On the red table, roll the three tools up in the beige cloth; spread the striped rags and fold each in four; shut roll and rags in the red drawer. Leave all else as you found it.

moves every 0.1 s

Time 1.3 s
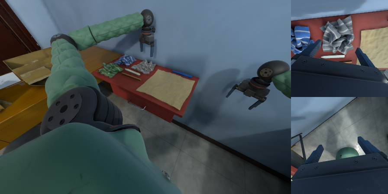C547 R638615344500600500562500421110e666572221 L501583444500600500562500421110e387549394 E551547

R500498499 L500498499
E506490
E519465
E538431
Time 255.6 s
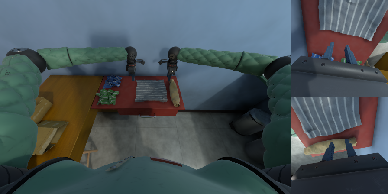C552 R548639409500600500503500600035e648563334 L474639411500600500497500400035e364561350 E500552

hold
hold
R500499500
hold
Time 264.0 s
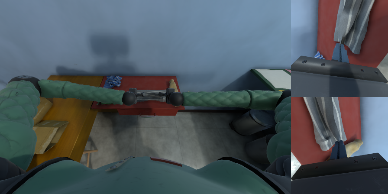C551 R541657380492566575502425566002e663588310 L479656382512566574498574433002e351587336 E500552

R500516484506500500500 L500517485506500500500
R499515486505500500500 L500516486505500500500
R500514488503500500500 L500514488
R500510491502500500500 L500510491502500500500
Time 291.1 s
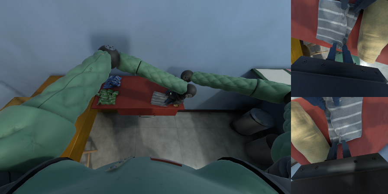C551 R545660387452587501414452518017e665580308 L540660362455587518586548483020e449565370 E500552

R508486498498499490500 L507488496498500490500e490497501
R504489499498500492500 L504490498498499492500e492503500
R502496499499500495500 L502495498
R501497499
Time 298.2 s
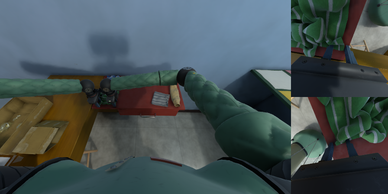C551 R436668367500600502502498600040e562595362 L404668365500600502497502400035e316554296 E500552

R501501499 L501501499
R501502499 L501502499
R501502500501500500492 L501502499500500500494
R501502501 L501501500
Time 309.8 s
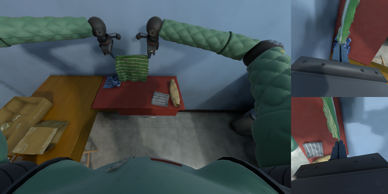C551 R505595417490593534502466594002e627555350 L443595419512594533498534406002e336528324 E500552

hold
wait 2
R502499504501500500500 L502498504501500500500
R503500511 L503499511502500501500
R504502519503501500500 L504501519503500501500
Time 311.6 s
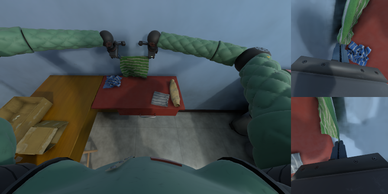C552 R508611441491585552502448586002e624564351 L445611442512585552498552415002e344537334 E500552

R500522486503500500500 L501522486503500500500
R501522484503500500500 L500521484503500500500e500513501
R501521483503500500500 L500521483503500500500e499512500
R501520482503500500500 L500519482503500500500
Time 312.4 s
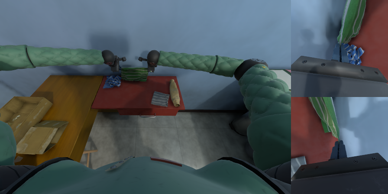C551 R507629428491580559502441581002e628575347 L445629430512580558498559419002e338547329 E500552

R501518482504500500500e501514496 L500518482504500500500
R501519481504500500500e502516495 L500518481504500500500
R501518482504500500500 L500518481504500500500
R500518481504500500500 L501518480504500500500
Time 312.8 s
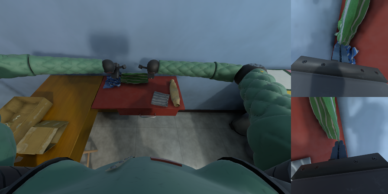C551 R507638421491577563502437577002e630580344 L445637422512577563498564423002e335553326 E500552

R500518481504500500500 L501518481504500500500
R500518480504500501500 L501517480504500500500
R501518479504500500500 L500517479504500500500
R501516479504500500500 L500517479504500500500e499514497
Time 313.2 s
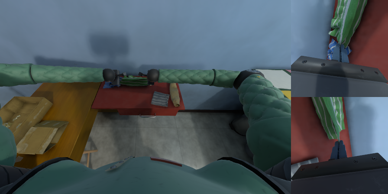C551 R507645413491573567502433574002e632587342 L444645414512573567498568426002e333560323 E500552

R501516479504500500500 L500516479504500500500
R501516479505500500500e499514495 L501516479504500500500
R501517478505500500500 L501516479505500500500
R500515478504500500500 L500515478505500500500
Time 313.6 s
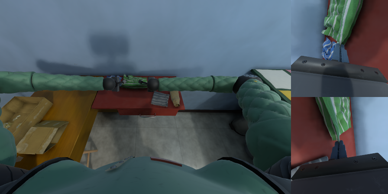C551 R507653405491569572502428569002e633592339 L444653406512569571498572430002e331566320 E500552

R500515478504500500500 L500514478504500500500
R500513478505500500500 L501513478504500500500
R501512477505500500500 L501512477504500501500
R501510476504501500500e499512495 L500510476504500501500
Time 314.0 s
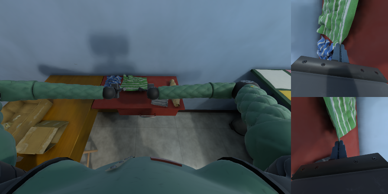C551 R506659396491565576502424565002e633599336 L444659397512565575498576435002e329573316 E500552

R501510474503501500500 L500509474504500500500
R500508474503500500500 L500508474504500500500e497512492
R500507474503500500500 L501507474503500500500e498510494
R500506473503500500500 L501505473503500500500e498510493
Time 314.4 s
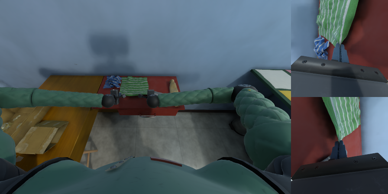C551 R506663385492561579502421562002e634604333 L444663387512561578498579439002e327577312 E500552

R501505474503500500500 L501505473503500500500e497510492
R500503479503500500500 L500503479503500500500e498507494
R501502484 L500502484
R500500491 L501500492
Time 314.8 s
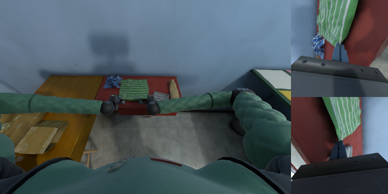C551 R506665377492558581502419559002e633608331 L443665378512558580498581441002e325581308 E500552

L501499497
hold
hold
hold
hold
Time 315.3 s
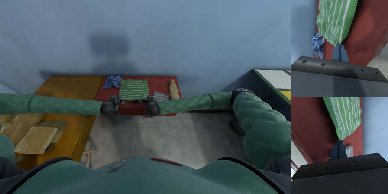C551 R506665376492559581502419559002e633609331 L443665378512559580498581441002e325581308 E500552

R501498494501500500500 L501498493502500500500
R500498489502500500500 L501498488
R500498490 L501498490502500500500
hold
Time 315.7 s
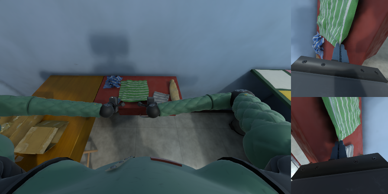C551 R505665373492557582502418558002e633610330 L443665375512557581498582443002e325582307 E500552

hold
hold
hold
hold
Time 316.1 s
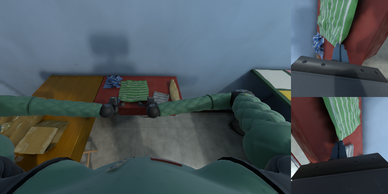C551 R505665373492557582502418558002e633610330 L443665375512557581498582443002e325582307 E500552

R501497499501500500513 L500497499500500500512
R501496499 L500496499
L501496499
R500498499
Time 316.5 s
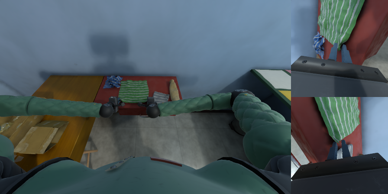C551 R506664373492557582502418557015e633610330 L443664375512557581499582443014e324582306 E500552

hold
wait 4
R501497495 L500497495
R501496491 L500496491
R501494486499499500500e501498501 L501494485
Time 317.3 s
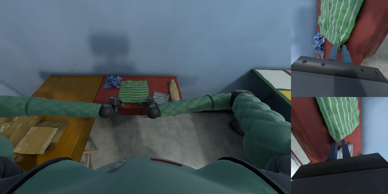C551 R505664371492557582502418557015e633610330 L443664373513557581499582443014e324582305 E500552

R500492482e501498501 L501492482
R500491480499500500500 L501491480499500500500
R500492480498500500500 L500491481497500501500
R501489484496500500500 L501488483496500501500e497491500
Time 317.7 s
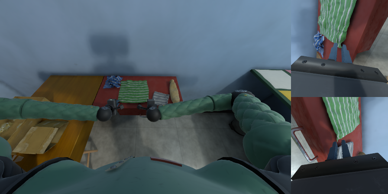C551 R505661364491559581501419559015e634611330 L443661366512558580498581441014e322581303 E500552

R501485488495500500500 L500485488495500501500
R500482493494501500500 L500482493494499500500
R499481495494501500500e497490508 L500481495494499501500
R499483497496501499500e497491508 L500483496496499501500
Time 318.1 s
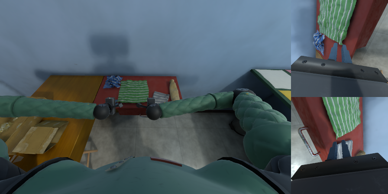C551 R505654361492565576502424565015e633608332 L443654362511565575498576435014e320575302 E500552

R500487498497500499500e498493505 L500487498497500501500
Re499495503
R501497499
L501498500
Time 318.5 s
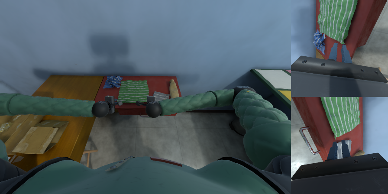C551 R505651361493567574501426567015e633606333 L443651362511567574498574433014e320573302 E500552

hold
R501499501 L501498500500500500503
R500497507498501500500 L501496507498499500500
R500494515495501500505 L501494516495499500505
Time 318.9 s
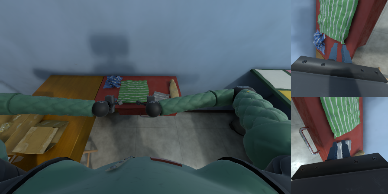C551 R505651362493568573501427568015e633605334 L443651363510568573498573432015e320573303 E500552

R498491526491501500500 L501492527491500501500
R498490534487500500503 L500491534487500501503e509478521
R497490538486500500500 L501490537486499501500e511476525
R498491539486500499503 L501490538486499501503e515477527
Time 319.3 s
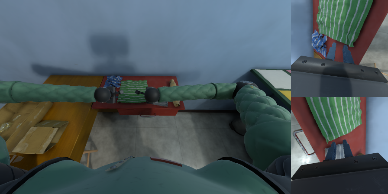C551 R504648375494579561502439579023e632598337 L443648376509579561498562421022e323565310 E500552

R497493539486501499500 L501492539486499502500
R497494539486501499503 L500494539486499502503
R497498537486500499500 L501498537486499501500
R498498538487500499500e485489514 L501498537486499501500
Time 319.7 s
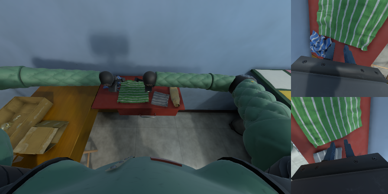C551 R502647391496590544502456590029e628593342 L443646392506589544497544410028e330558320 E500552

R498501539487501499500e482491515 L501500538487500501500
R498503538488501499503e479495514 L501502537488500502504
R498505538488500499500e478498513 L501505536488500502500
R498506538489500499500 L501506536488499502500
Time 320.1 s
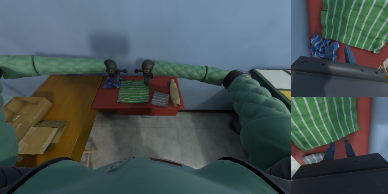C551 R501648407497596526502474596032e621589347 L443648408504596527497527404032e339555330 E500552

R498509539489500499500 L500509536488499502500
R498510537489500499504 L501510535489500502503e534506531
R499513536489500499500 L500513533489500502500e535508530
R499513535489501499500 L501513533490499501500e535511528
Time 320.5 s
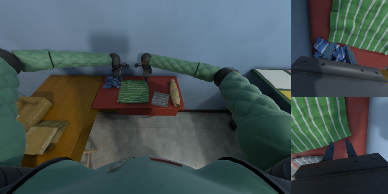C552 R500653423499600509502491600036e610589353 L443653424501600510497510401035e351556341 E500552

R499511528492501499500 L501512526492499501500
R499507519495500499500 L501507518494500501500
R500503509497500499500 L500502508
R501500502499500500500
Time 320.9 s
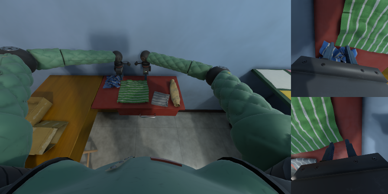C552 R500657432500600499502501600036e601590355 L444657431500600500497500400035e359558346 E500552

hold
L501498499
hold
R500502499500497500500 L499502500
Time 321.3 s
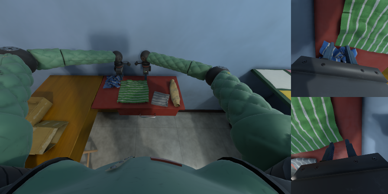C552 R500657433500600499502501600036e601590356 L443657432500600500497500400035e359558346 E500552

R499505499500494500500 L497506501499500501500
R499509498499490500500 L495510501
R499512498499488500500 L496513500498500500500
R500515498499491500500 L497516499
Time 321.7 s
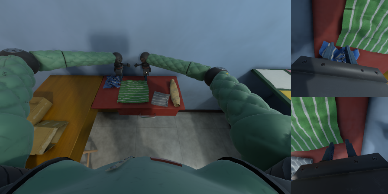C552 R499661432500600498490502599036e600591356 L442661432499600498497498400035e360561346 E500552

R500516498 L499516499
R501513498500499500500e489507501 L500513499
R501509499e490505501 L501509499
R501504499e492503501
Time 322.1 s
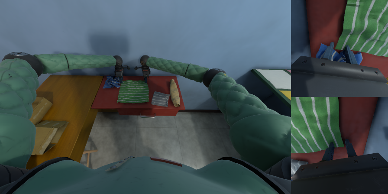C552 R499667432500600498486502599036e598593355 L441668432500600498497498400035e361565347 E500552

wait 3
L501499499
R501500499 L501500499
R501502499 L501501499
R501503499
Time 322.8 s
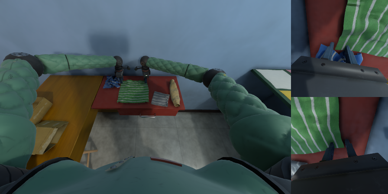C552 R499668432500600498486502599036e598594356 L441668433500600498497498400035e361565347 E500552

R501503499500500500493 L501501499500500500494
R501502498 L501501497
R501502496500500500488 L501501496500500500488
R502502495501500500500 L500501495501499501500
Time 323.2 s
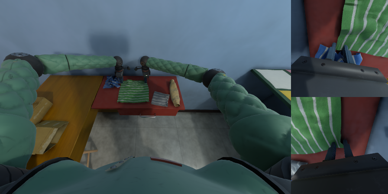C551 R499668432500600497486503599024e598594356 L441668432500600498497498400023e361565347 E500552

R502502495502500501495 L500501495502500501495
R502501495504500501500 L500501495504500500500
R501501496505500501497 L500501496506500500497
R501501495507500501500 L500500495508500500500
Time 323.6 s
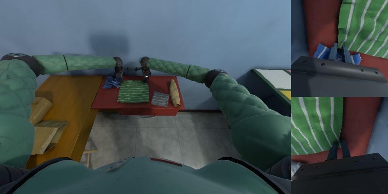C552 R499668431499600502486498599015e601594355 L441668431499600503498503400015e359564346 E500552

R501501496509500501500 L501501496509500500500
R501501497510500502500 L501501497509500500500
R501501497510500502500 L500501497509500500500
R501502496 L500502496506500500500
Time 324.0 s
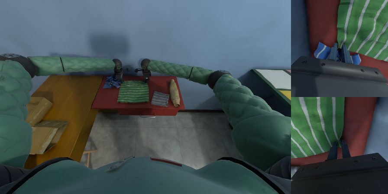C551 R500667430498599515486485598015e606595353 L441667431500599515498515401015e355564343 E500552

R501504494502500501493 L500503494503500500493
R501504495500500500493 L500504495501500500493
R501503496500500500493 L500504496500500500493
R501502499500500500495 L500503498500500500495
